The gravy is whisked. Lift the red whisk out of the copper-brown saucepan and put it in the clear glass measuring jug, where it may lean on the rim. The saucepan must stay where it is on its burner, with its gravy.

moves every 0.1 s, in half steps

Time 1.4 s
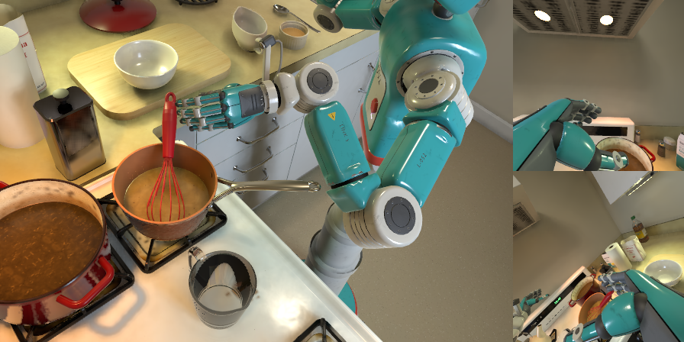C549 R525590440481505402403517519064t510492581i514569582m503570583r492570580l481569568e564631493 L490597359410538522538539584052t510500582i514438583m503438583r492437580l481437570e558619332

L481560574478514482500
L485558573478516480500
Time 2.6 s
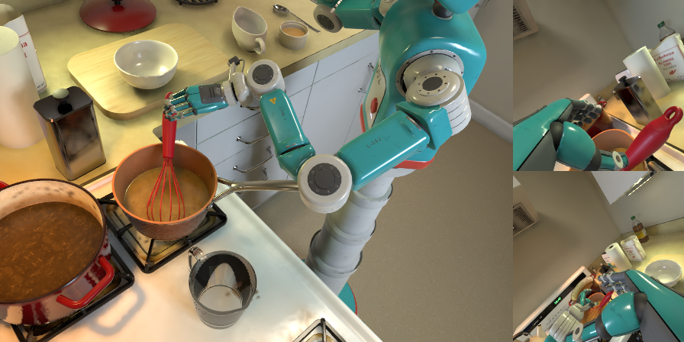C549 R525590440481505402403517519064t510492581i514569582m503570583r492570580l481569568e564631493 L481635396447584515581544538053t510500582i514438583m503438583r492437580l481437570e543628353

L486538513484512483500
L492528506487510488500
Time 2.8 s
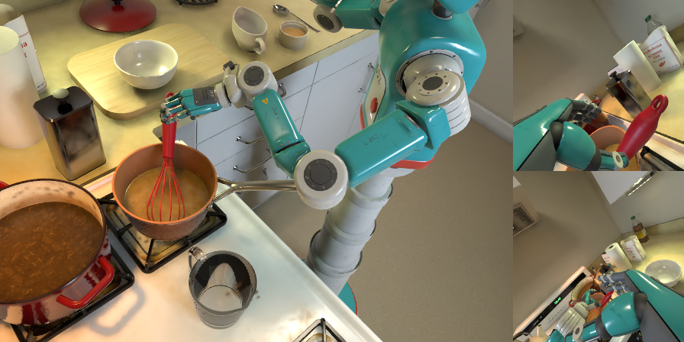C549 R525590440481505402403517519064t510492581i514569582m503570583r492570580l481569568e564631493 L479639397453587512585542532053t510500582i514438583m503438583r492437580l481437570e542628355

L495520503491506494500
L500510500495502497500
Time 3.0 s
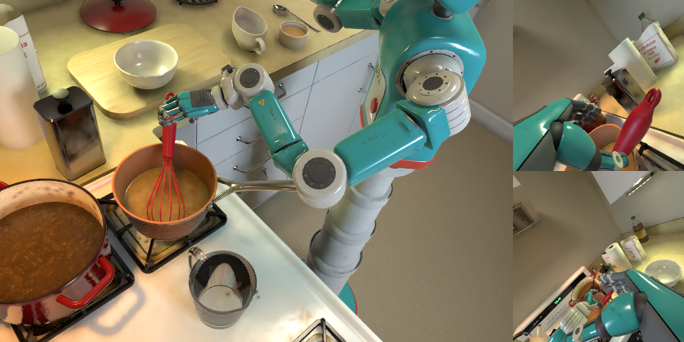C549 R525590440481505402403517519064t510492581i514569582m503570583r492570580l481569568e564631493 L479641398455589510586541530053t510500582i514438583m503438583r492437580l481437570e541629356

hold
L502498499
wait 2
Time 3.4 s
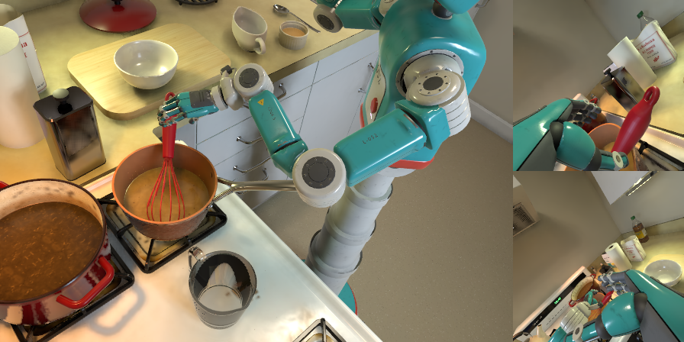C549 R525590440481505402403517519064t510492581i514569582m503570583r492570580l481569568e564631493 L479641398455589510587541529053t510500582i514438583m503438583r492437580l481437570e541629356

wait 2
L505498497
hold
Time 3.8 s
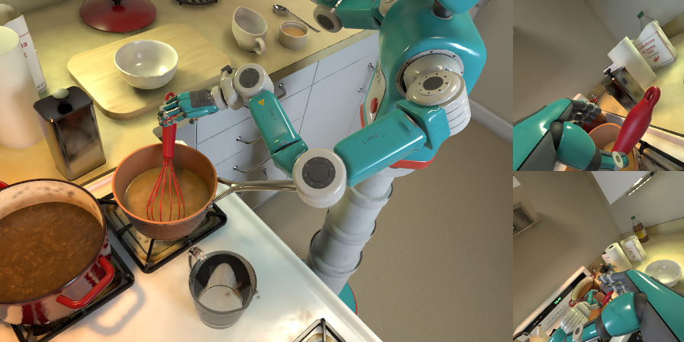C549 R525590440481505402403517519064t510492581i514569582m503570583r492570580l481569568e564631493 L479641397455589510586541529053t510500582i514438583m503438583r492437580l481437570e541629356

hold
L502502499t500498500i500502500m500501500r500501500l500501500
